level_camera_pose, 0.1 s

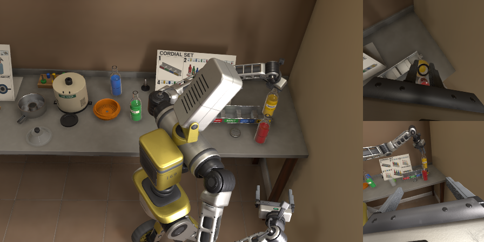R 438 1289 809, 16 16 97, 99 -7 -15, 110. L 547 1304 1404, 36 86 36, 71 0 -70, 26. Base. Camera 1588, 5 75 66, 100 -6 0
R610822452516516597599493485110 L637826601536586536571500430026 B500500500

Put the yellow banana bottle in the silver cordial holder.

L637834602532586539577500436000
